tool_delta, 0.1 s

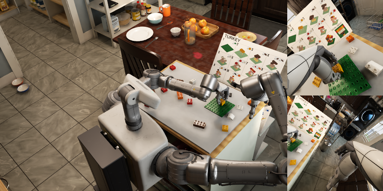R 400 975 926, 0 100 0, 80 0 60, 104, tips 9 -10 133, 25 112 135, 7 113 135, -11 113 131. L 320 1241 1267, -1 100 1, -74 0 -67, 26, tips 15 -29 134, 26 -70 135, 7 -70 135, -11 -46 60. Base. Camera 1291, -8 67 74, 99 11 0

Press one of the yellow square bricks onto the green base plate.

R500500500 L500500502500500499485t502472491i498516495m499515494r500500500 B500500500
